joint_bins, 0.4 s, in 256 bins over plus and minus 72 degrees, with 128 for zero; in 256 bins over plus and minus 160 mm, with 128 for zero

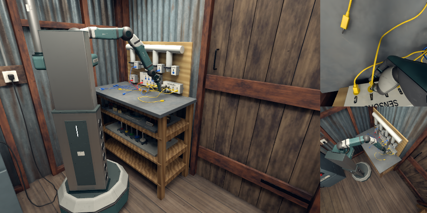R joints 65 79 73 -10 -147, 324 -653 907, 8 -95 -31, 33 32 -89, 0, tips 0 36 122, 17 51 124, 6 45 63. Torso joints 859. Base. Camera -1179 -460 1325, 93 -7 -35, -7 -100 1

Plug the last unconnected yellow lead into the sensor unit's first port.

128 131 131 112 132 1 133 129 128 128 128 128 128 128 128 128 128 128 128
